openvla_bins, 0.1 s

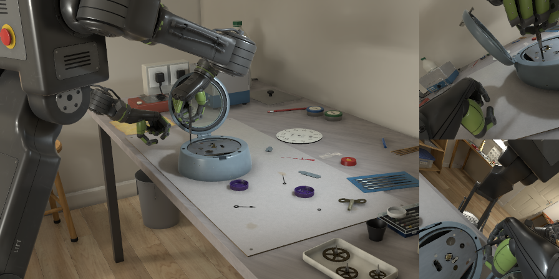R -58 -42 1445, -3 96 28, -81 14 -57, 0, tips 18 35 106, 19 53 108, 6 45 62, -10 43 56, -22 42 50. L -150 9 1599, 41 87 29, -78 50 -39, 3, tips 17 -34 107, 18 -60 107, 6 -43 74, -10 -40 66, -21 -39 59. Base. Camera 554, -4 -94 -33

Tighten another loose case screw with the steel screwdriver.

128 128 128 128 128 128 1 128 128 128 128 128 128 128 128 128 128 128 128 128 128 128 128 128 128 128 128 128 8 128 128 128 128 128 128 128 128 128 128 128 128 128 128 128 128 128 128
